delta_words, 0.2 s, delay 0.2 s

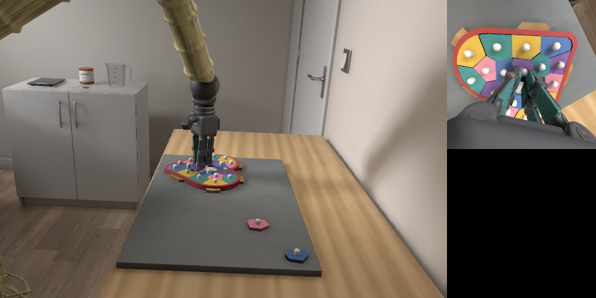R -45 445 1167, 0 100 0, -52 0 85, 11. Base. Camera 1310, 1 33 94, 100 -4 0

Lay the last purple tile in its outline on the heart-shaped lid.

R right 2 down 2 away 1 ccw 1 close 11 B500500500
